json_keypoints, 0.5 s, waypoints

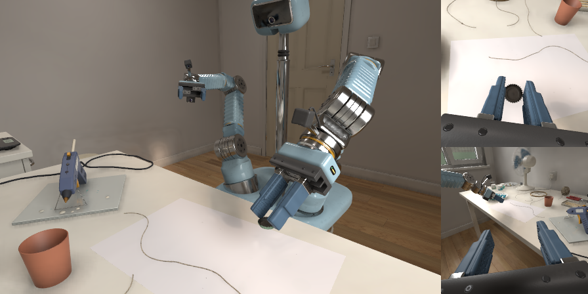R 321 -134 952, 62 77 -14, 78 -61 13, 66. L 598 364 813, 77 -18 -62, -23 -97 0, 29. Camera 912 575 1033, -68 -68 -28, -70 72 -4
{"right": {"points": [246.5, -227.0, 968.5, 287.2, -108.3, 946.4, 354.7, -160.5, 957.6]}, "left": {"points": [506.3, 385.7, 887.3, 592.8, 340.6, 813.3, 603.8, 388.1, 813.3]}}

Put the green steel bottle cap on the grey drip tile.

{"right": {"points": [444.1, -252.5, 943.6, 470.4, -136.9, 896.7, 542.8, -182.9, 902.7]}, "left": {"points": [547.3, 226.4, 903.8, 622.7, 165.8, 829.6, 641.4, 204.2, 829.6]}}
